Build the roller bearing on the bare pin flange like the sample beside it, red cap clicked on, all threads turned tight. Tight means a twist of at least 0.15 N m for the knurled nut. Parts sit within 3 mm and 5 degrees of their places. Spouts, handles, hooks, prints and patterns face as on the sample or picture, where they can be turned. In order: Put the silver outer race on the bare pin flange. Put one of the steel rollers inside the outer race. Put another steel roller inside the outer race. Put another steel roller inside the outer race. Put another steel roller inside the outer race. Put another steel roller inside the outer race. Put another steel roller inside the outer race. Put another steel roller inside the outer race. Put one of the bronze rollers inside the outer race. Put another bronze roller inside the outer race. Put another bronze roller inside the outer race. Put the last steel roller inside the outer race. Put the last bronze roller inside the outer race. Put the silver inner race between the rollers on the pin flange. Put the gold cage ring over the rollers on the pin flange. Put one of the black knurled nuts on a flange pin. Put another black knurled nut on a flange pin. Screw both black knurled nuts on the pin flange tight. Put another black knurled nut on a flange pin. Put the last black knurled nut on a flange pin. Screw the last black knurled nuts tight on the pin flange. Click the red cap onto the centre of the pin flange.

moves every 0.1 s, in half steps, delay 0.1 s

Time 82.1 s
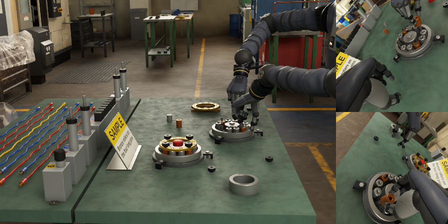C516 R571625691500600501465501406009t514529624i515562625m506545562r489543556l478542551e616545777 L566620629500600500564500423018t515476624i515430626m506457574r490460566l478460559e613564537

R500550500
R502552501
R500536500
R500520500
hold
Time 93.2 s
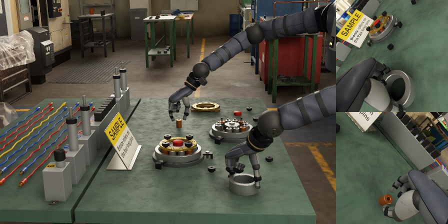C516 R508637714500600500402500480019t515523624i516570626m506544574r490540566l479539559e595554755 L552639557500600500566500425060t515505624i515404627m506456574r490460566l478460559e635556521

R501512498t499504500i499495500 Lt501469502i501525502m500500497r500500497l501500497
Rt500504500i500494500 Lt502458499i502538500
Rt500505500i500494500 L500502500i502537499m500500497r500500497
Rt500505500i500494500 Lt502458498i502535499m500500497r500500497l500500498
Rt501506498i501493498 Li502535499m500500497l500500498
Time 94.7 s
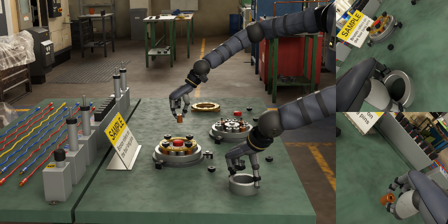C516 R510629712500600500402500481008t512530624i518562626m506544566r490540559l479540553e596550758 L552638557500600500566500425057t515503625i515407627m506455563r490459556l478458551e635556521

R561450438t507525491i501476490m500500497l500501498 L500458500500500500500
R576472430t507529489i504473488m500501498r500501498 L500432500
R579488427t506532487i505470486l500501499 L501424502t502463493i502523494r500499500
R578500424499502498500t506535484i507467483m500501499r500501499 L500448500t504457480i506535477
R573500425t505537483i507466482r500502499e491510487 Lt498503501i498496499m500500502r500500502l500501502
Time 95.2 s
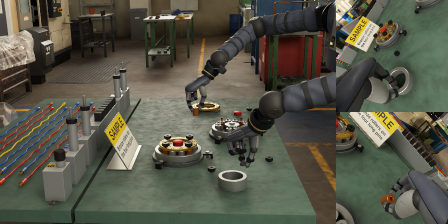C516 R532621692500600500402500482008t516530624i515561625m506545563r490542556l478542551e599548761 L552623557500600500566500425000t516456621i517448624m506455563r490458556l478458551e638550518

R547500453e493504490 Li499501501m500501511r500502510l501503509
R515500483t504536483 Lt499506503i499501501m500501511
Lt500501502i501504500
Lt500497501
R510498493t502532486i506468484 L493500509t500505500i499492500
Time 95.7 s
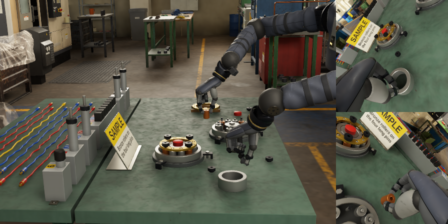C516 R535622687500600500402500482008t517531624i516562625m506545563r490543556l478542551e598549760 L552623557500600500566500425000t515462625i517448625m506456574r490460566l479461560e638550518

R539498463t502529488i506471486 L472508525t500514500i498480501
R563500441t502527489i505473488 L459522536t500522500i498475500
R563500439500502500500t502525490i505475489 L467546528t500526500i499473500
R551500452t502524491i505476490 L483556516t500528500i500474499
R528498475 L496536507t500525500i500477500
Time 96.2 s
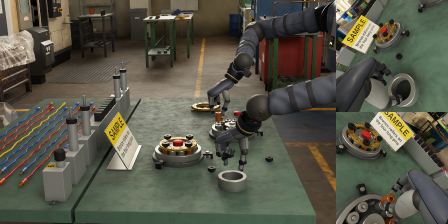C516 R549622675500600500401500483008t516530624i515562625m506545562r490543556l478542551e595553755 L545632564500600500566500425039t515490625i515415626m506456574r490460566l479461560e630556523

R509498492t501523492i504477491
Lt500510499i500491499
Ri504478491 L502500501
hold
hold
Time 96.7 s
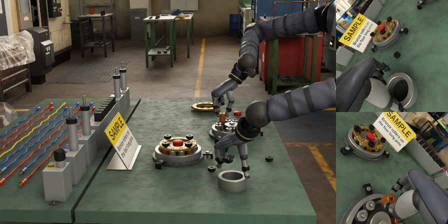C516 R550621674500600500401500483009t516530624i515562625m506545562r490543556l478542551e595554755 L545634564500600500566500425066t515509624i515398625m506456574r490460566l479461560e629557524

R501500498 L500508500
R501500496 L500518500
R499502498e495496495 L500520500
R498506499e497496497 L499518498
R500512500t502522492 L500512500
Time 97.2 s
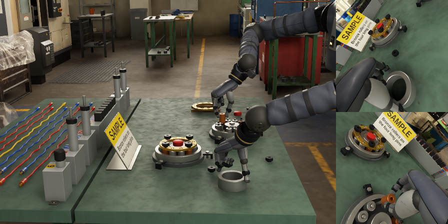C516 R550623673500600500401500483009t516530624i515562625m506545562r490543556l478542551e594553754 L545638564500600500566500425067t515509624i515398625m506456574r490460566l479461560e629559525

R502518499
R502534499
R500550500
R500548500
R500532500
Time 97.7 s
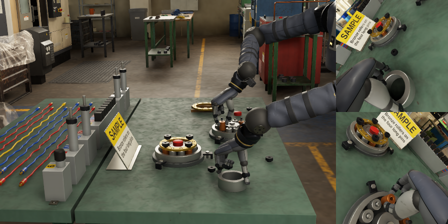C516 R550632673500600500401500483009t516530624i515562625m506545562r490543556l478542551e595559752 L545638564500600500566500425067t515509624i515398625m506456574r490460566l479461560e629559525

R500516500
hold
hold
R500498500t501520494i503481493 L500502500t500498500i500501500
R500492500t500509498i501491498 L498504499t500494500i500505500
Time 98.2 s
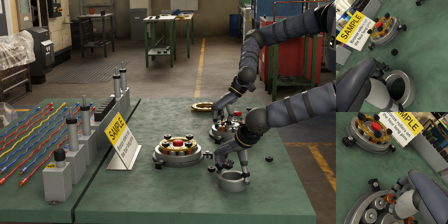C516 R550634673500600500401500483009t515530624i515561625m506545562r490543556l478542551e595560752 L545638564500600500566500425066t515508624i515398625m506456574r490460566l479461560e629559525

R500470500t500499500i500501500e495478505 L500504500
R501448504t501499500i500502500 Lt500495500i500506500
R506438524500498500500t501497500i500503500 Lt500500501i500506500
R509444550500496500500t500497500i500503500 Lt500501500i500506500
R514464581500496500500t500496500i500506500m500499504r500498504l501498502 Lt500490501i500508501l500500499
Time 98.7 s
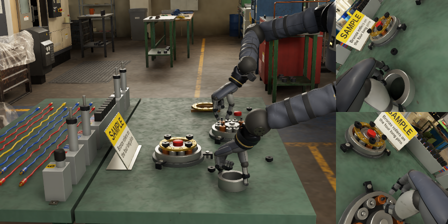C516 R551621680500600500402500481015t516526624i515566626m506545563r490543556l478542551e598552759 L545639564500600500566500425059t515505624i515406625m506456574r490460566l479461560e628559525

R519482601500496500500m500500505l501498503e567466579 Lt501473500i501523501m500500497r500500498l500500498
R520492605500496500500m500500506r500498507l501498506e574468575 Lt502459497i503537497r500500497l501500497
R520498605500496500500m500500506l500499505e580472569 L500498500t502456496i503541495m500500497
R519502607500496500500m500500504r500499504l500499503 Li503543495m500500497r500500497l501499497
R517500609500496500500l500500502 Lm500500497r500500497
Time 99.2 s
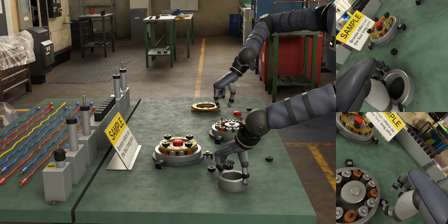C516 R556620710499600500403499478019t516524624i515570626m506545571r490540564l479539557e619544779 L545639564500600500566500425054t515501625i515407625m506456570r490460562l479461556e629559525

R519500609501496498500m500500502r500500502l500500502 L500498500498500499500m500500497l500500498
R520502605 Lm500500497r500500497l500500498
R517504594500496500500r500500502
R514504577m500500501 Lm500500497r500499497l500499498
R506502543m500499501 L498494501
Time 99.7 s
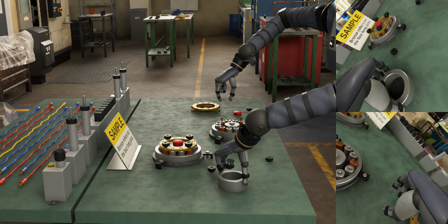C516 R560620734500600500403500475019t516524624i515570626m506544572r490540566l478539559e640539788 L545639564500600500566500425054t515501625i514407625m506456566r490460559l479460554e629559525

R502502515 L498488501m500500497r500499498l500499498
Rm500499501 L498474501
Rm500500501 L499456502
L503430511500502500500m500499499r500499499l500499499
L507410527500506500500e501462488
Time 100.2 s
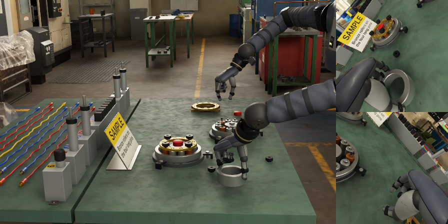C516 R560620735500600500403500475018t516524624i515570626m507544574r490540566l478539559e642539788 L545628565500600500565500424054t515501625i514406625m506456563r490458557l478459551e630556523

L508422559500506500500e493466494
L512448589500506500500
L516472606500508500500
R500500500 L515484608500508500500
L515492608500506500500
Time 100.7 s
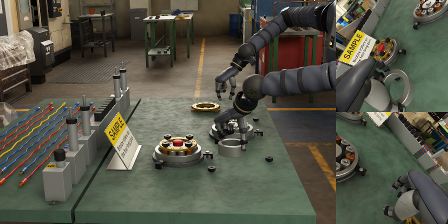C516 R560621736500600500403500475018t516524624i515570626m507544574r490540566l478539559e641539788 L548619591501600499560499420055t515501625i514406625m506455563r490458556l478458551e625552525

L515494608502506501500
L517494609502506501500e453512534
L517494609500506500500t500459495r499499499e449510540
L517494609500508500500e450514544
L517496609500508500500e448516552
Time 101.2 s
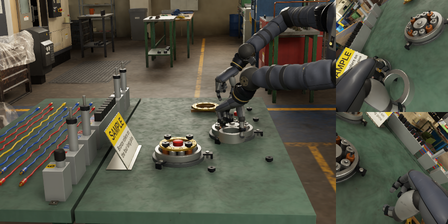C516 R560620736500600500403500475018t516524624i515570626m507544574r490540566l478539559e641539788 L552619621501600500554499416055t514500624i514406625m506455563r490457556l478458551e612557535

L516496606500506500500
L515494608501506502500
L517494609501506502500
L517494609500506500500
L516494606500508500500
